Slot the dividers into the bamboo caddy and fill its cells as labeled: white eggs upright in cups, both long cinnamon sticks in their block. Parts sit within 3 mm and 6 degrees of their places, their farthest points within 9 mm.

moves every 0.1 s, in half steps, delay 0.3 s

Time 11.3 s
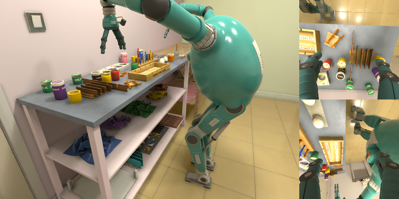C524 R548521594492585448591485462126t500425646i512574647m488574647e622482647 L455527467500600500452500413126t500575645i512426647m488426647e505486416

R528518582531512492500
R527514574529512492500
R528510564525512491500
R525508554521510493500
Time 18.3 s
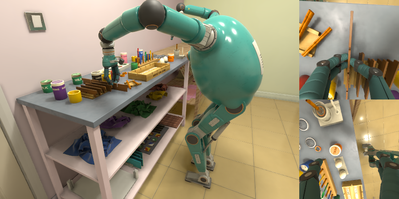C524 R563531635500600500579500439126t500425646i512574647m488574647e636490647 L449570465500600500453500412000t500508645i512492646m488492646e501493416

L502454502500508500500
L503436506500520500500
L508432513500528500500
L514436520502530500500
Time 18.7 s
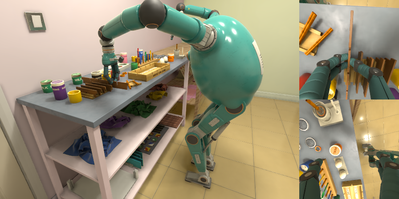C524 R563531635500600500579500439126t500425646i512574647m488574647e636490647 L449566465500600500452500412000t500508645i512492646m488492646e502492416

L518448529502532500500
L523456537502532500500
L530466546500532498500
L534476551500534498500
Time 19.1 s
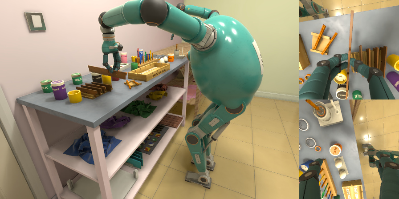C524 R563531635500600500579500439126t500425646i512574647m488574647e636489647 L451552468500600501435501424000t500508645i512492646m488492646e503490415

L536484553502536500500
L536492553502536500500
L535498555502536498500e489482521
L536504553502536498500
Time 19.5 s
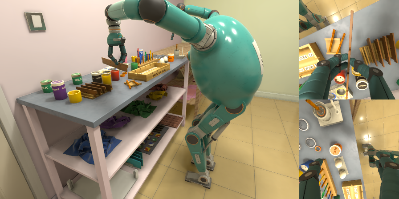C524 R563531635500600500579500439126t500425646i512574647m488574647e636489647 L458545478501600502417501444000t500508645i512492646m488492646e502488417

L536506553502536498500
L536510551502536498500
L534510553502536498500
L536508553502536498500
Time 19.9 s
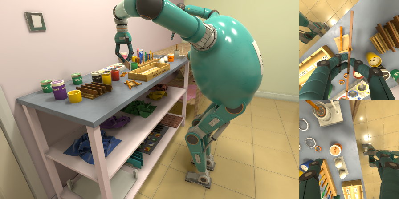C524 R563531635500600500579500439126t500425646i512574647m488574647e636490647 L466545490501600503405502469000t500508645i512492646m488492646e499485422

L536508553502536498500
L536510553502536498500
L535512555502536498500e482486542
L537512555502536498500
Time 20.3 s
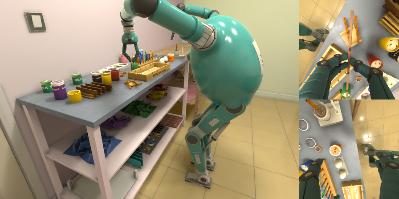C524 R563531635500600500579500439126t500425646i512574647m488574647e636490647 L474547502503600503400503496000t500508645i512492646m488492646e495483429

L537512557502536498500
R500500500500502500500 L539514559502536498500
L539516559502534498500
L539520557500532498500
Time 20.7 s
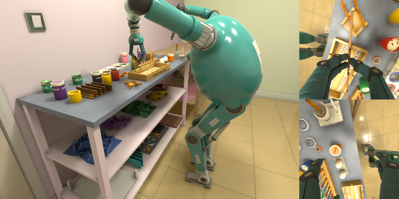C524 R563531635500600500579500439126t500425646i512574647m488574647e636490647 L482550514505600503403504524000t500508645i512492646m488492646e491481438

L532522549500526498500e487494555
L520524529500518498500e491500535
L508520513502510500500
hold
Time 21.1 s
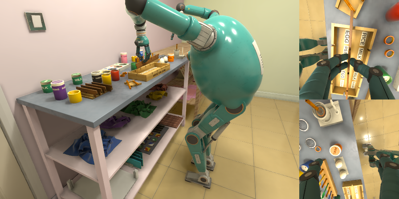C524 R563531635500600500579500438126t500425646i512574647m488574647e636490647 L490554527507600502412505548000t500508645i512492646m488492646e487480451

hold
hold
hold
L500500500
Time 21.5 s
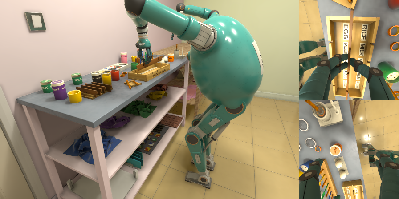C524 R563531635500600500579500438126t500425646i512574647m488574647e636490647 L492557530507600502416505553000t500508645i512492646m488492646e485480457

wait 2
L498506500502498498500
L496510499504496497500
L496510499504498497500
L498510500
L500516500
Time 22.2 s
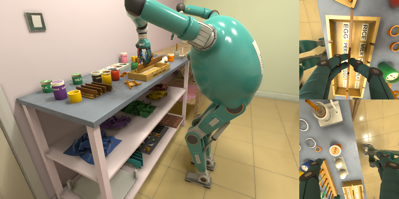C524 R563531635500600500579500438126t500425646i512574647m488574647e636490647 L492557530508600503415505553000t500508645i512492646m488492646e485481456

L500522500502500498500
L500522500
L500520498
L500514498
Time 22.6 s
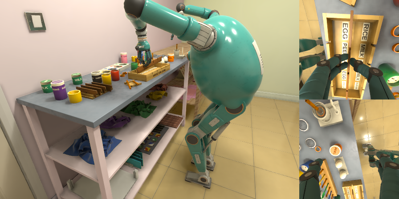C524 R563531635500600500579500438126t500425646i512574647m488574647e636490647 L492561530509599505415505552000t500508645i512492646m488492646e485482455

L498508498
L497504496
L497502496
L498502498498500502500
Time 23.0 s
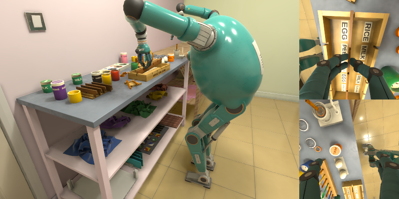C524 R563531635500600500579500438126t500425646i512574647m488574647e636490647 L491565529510599506415505552000t500508645i512492646m488492646e484484455

L500504500496500503500
L500506500496500503500
L502508500496500503500
L502508500494500503500
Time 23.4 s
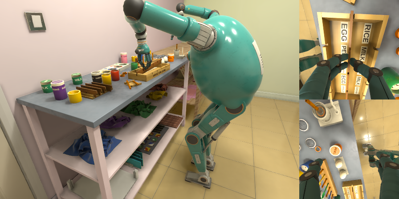C524 R563531635500600500579500438126t500425646i512574647m488574647e636490647 L491565529509599505415505552000t500508645i512492646m488492646e484485455

L502510502
L500510502
L502510502t500481490m500517491
L502512500
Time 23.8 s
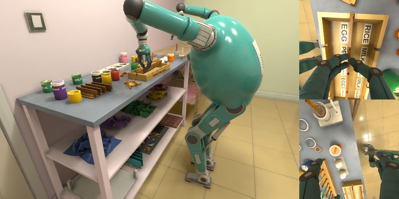C524 R563531635500600500579500438126t500425646i512574647m488574647e636490647 L491567529506600501415505552000t500508645i512492646m488492646e483484458

L502514500
L500514500
L500514500498500500500
hold
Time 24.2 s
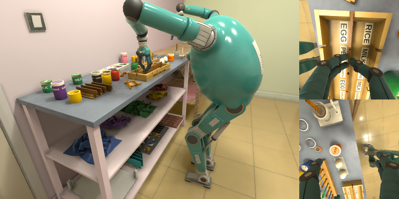C524 R563531635500600500579500438126t500425646i512574647m488574647e636490647 L491569529506600501415505552000t500508645i512492646m488492646e483485459

hold
hold
hold
L500508500
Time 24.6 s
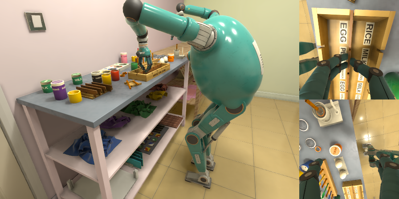C524 R563531635500600500579500438126t500425646i512574647m488574647e636490647 L491570529506600500415506552000t500508645i512492646m488492646e482486460

L500510500
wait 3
Lt500490496i500508497m500509497
Lt500501500i500501500m500501500
Lt500502500i500499500m500499500
Lt500503500i500498500m500497500
Lt500503500i500496500m500496500
Li500496500m500496500
Lt500502500m500498500
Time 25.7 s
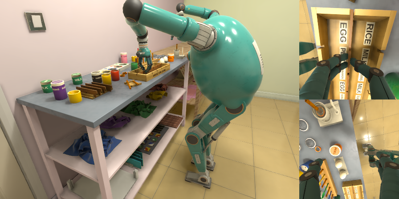C524 R564531635500600500579500438126t500425646i512574647m488574647e636490647 L491571529506600500415506552002t500510645i512491647m488491647e482486460

Lt500502500i500498500m500498500
Lt500502500
Li500499500
hold
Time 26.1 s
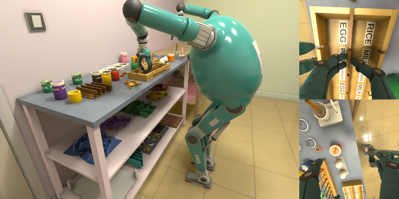C524 R563531635500600500579500438126t500425646i512574647m488574647e636490647 L491572529506600500415506552009t500513645i512487647m488487647e482487460

hold
L500484500e504488497
L498468498500498500500e509478491
L488464486500490502500
L476470471500480502500
L463476457500472500500
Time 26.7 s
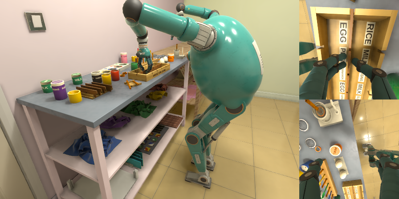C524 R563531635500600500579500438126t500425646i512574647m488574647e636490647 L491571529507600500415506552012t500515645i512486647m488486647e482486460

L456482450500468500500
L454488448500466502500
L456490448500464502500
L456492450498464502500
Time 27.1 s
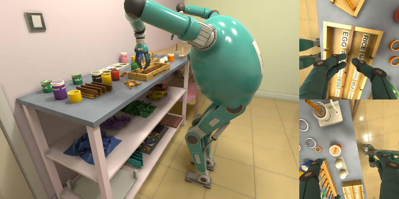C524 R563531635500600500579500438126t500425646i512574647m488574647e636490647 L488564525506600501410505542012t500515645i512486647m488486647e485483452

L458496452498464502500
L458498452500464502500
L458496452500466502500e517502466
L460496452498466502500e516500472
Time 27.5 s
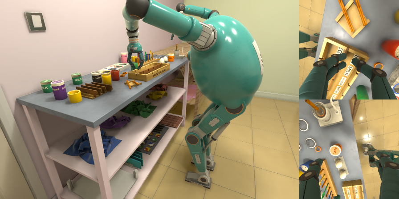C524 R563531635500600500579500438126t500425646i512574647m488574647e636490647 L476561512504600502401504514012t500515645i512486647m488486647e488484441

L461496455498464502500e513504475
L461498455498464502500e511508475
L460498454500466502500e511506479
L460498454500466500500
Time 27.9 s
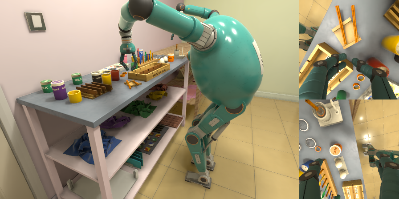C524 R563531635500600500579500438126t500425646i512574647m488574647e636490647 L467560502503600502401503487012t500515645i512486647m488486647e492485433

L461498455498464500500
L461498455498464502500
L460500452498464502500
L458498452498466502500
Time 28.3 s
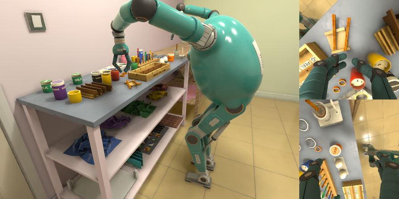C524 R563531635500600500579500438126t500425646i512574647m488574647e636490647 L458560491502600503408503460012t500515645i512486647m488486647e495487427

L456498450498466502500
L454500448498464502500
L454502448498464500500
L456504448498466500500
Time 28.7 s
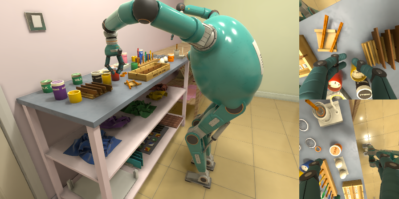C524 R563531635500600500579500438126t500425646i512574647m488574647e636490647 L449559481501600501422501437012t500515645i512486647m488486647e496488424

L458508452498470502500
L468512464500478502500e498498504
L479512477500486500500
L489506491
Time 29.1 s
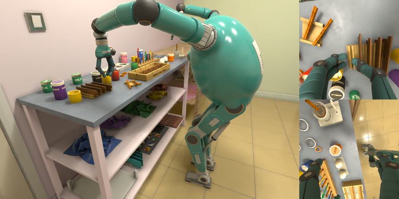C524 R563531635500600500579500438126t500425646i512574647m488574647e636490647 L440559471501600501439501420012t500515645i512486647m488486647e496490423

hold
L500500500500500502500
hold
hold
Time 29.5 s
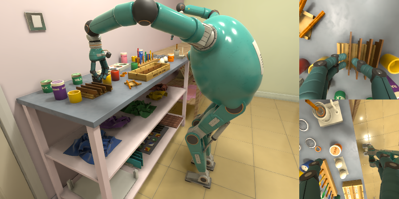C524 R563531635500600500579500438126t500425646i512574647m488574647e636489647 L434562464501600500452501412012t500515645i512486647m488486647e495490424

hold
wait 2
L500506500
L500514500
L500522500
